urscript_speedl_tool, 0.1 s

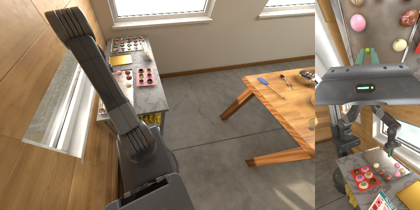R -380 609 664, 0 100 0, 98 0 20, 18. Base. Camera 692, 0 83 56, 100 0 0

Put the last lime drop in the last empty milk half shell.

speedl(in_tool([0.100, 0.201, 0.001, 0.02, -0.06, -0.12]), a=5)
rq_move(219)
set_base([0.000, 0.000, 0.00])
